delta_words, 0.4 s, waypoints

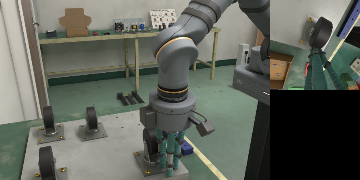R 77 389 485, 1 100 10, 11 -10 99, 19. Base. Camera 1215, -1 36 93, 100 2 0

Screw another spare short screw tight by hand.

R right 5 ccw 30 B500500500
